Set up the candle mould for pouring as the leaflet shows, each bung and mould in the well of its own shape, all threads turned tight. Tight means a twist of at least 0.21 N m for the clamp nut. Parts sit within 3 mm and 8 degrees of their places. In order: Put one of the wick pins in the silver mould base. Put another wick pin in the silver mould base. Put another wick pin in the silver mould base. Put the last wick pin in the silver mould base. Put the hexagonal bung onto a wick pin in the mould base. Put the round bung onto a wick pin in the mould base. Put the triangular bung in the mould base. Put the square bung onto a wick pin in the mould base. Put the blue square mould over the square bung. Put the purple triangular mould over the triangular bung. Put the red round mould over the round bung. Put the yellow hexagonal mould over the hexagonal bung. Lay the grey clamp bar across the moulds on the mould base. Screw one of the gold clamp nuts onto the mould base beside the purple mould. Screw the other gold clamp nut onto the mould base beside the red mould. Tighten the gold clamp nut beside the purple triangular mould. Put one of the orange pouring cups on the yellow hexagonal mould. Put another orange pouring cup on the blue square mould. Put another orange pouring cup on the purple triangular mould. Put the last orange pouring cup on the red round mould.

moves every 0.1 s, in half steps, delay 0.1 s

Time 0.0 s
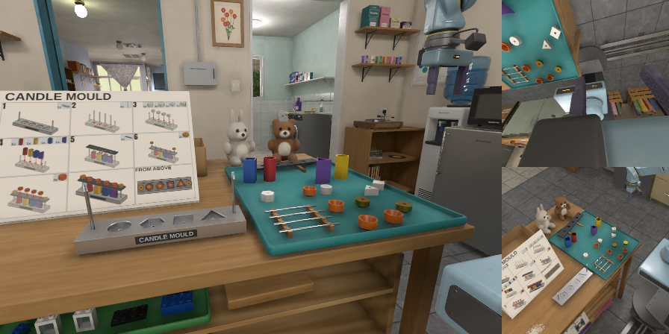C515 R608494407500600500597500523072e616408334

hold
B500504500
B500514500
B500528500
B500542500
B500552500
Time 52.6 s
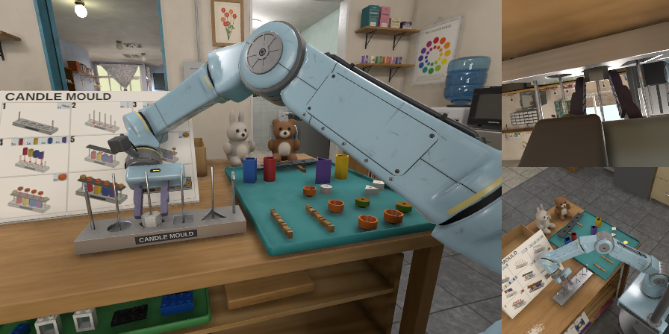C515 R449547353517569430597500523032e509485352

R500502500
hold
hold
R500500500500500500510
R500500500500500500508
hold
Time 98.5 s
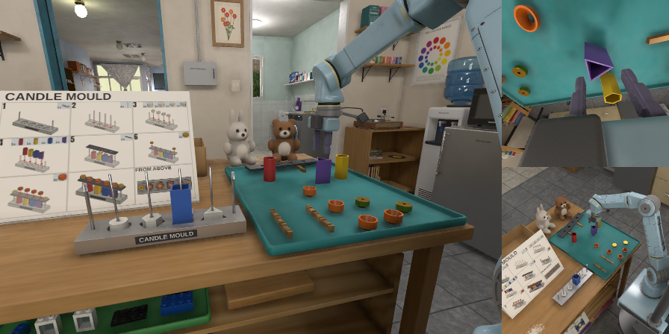C515 R550533419500600500478500598048e580455348

R500536503
R498530504
R497524502
R500512500
R500504500
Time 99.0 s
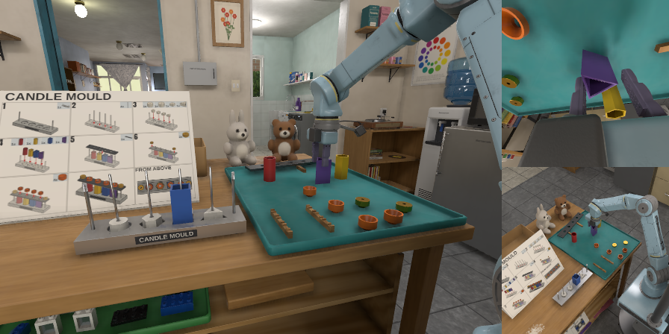C515 R550542420500600500478500598048e581458352

hold
R500500500500500500488
R500500500
hold
hold
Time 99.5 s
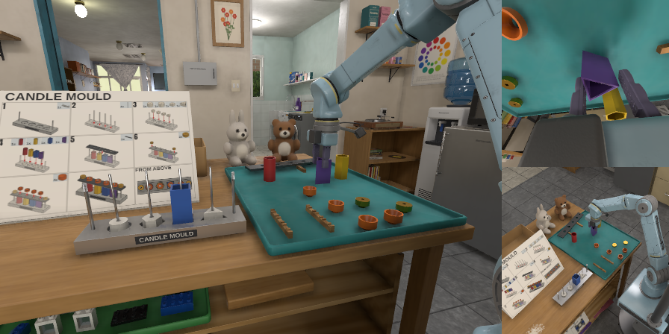C515 R550542420500600500478500598040e581458352

hold
R500500500500500500494
hold
hold
R494486495
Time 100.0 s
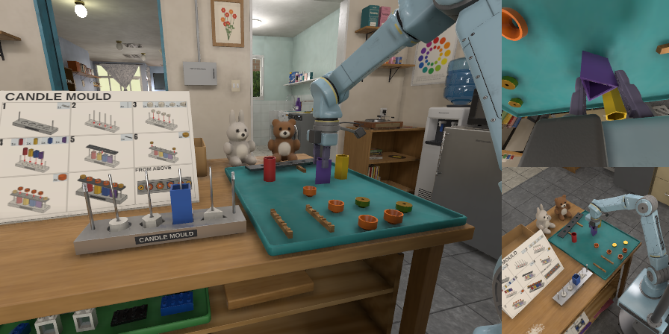C515 R550542420500600500478500598040e581458352

R482472486
R456462463
R431458439
R418456428
R417458427
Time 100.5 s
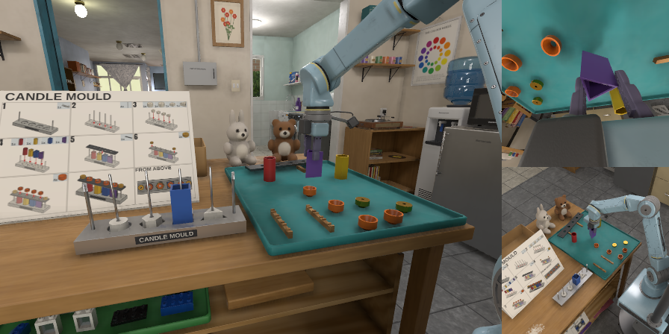C515 R538533409500600500478500598040e577453345

R417458427
R417458427
R416458428498498501500
R417458429
R416456428
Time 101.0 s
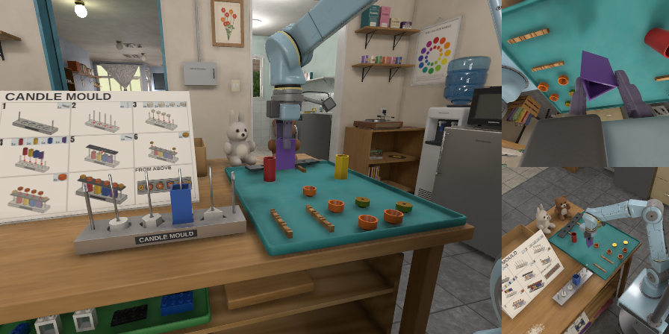C515 R516522389500600500478500597040e568446331

R414456426
R417456427
R417460427500498500500
R421468431e478500496
R427480437
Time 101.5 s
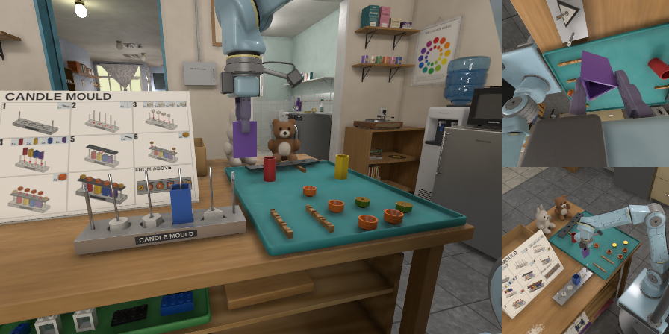C515 R493510369500600500477500597040e560444323

R439502446
R451526456
R470554475
R489570491
R496580498
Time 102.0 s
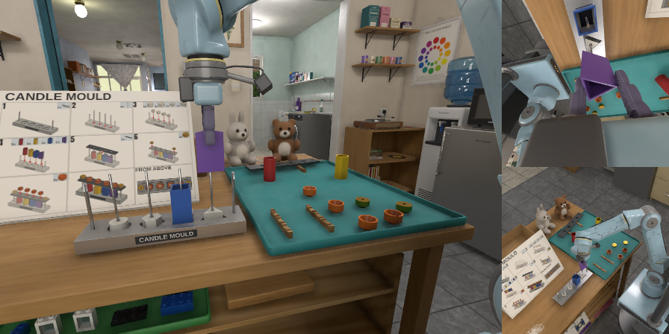C515 R480517357500600500477500597040e554445326

R500576500
R500558500
R500536500
R500516500
hold
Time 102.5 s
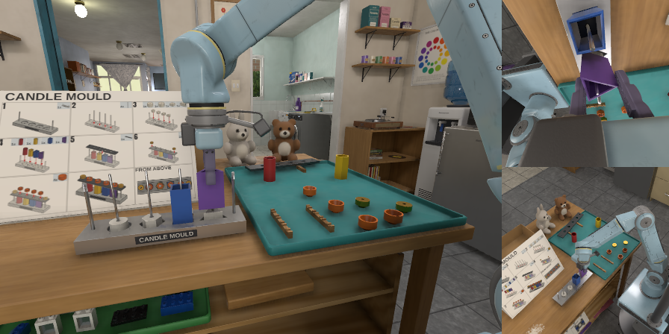C515 R480532357500600500477500597040e551448332

hold
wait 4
R501502502
R501506502
R501510502
R500510500
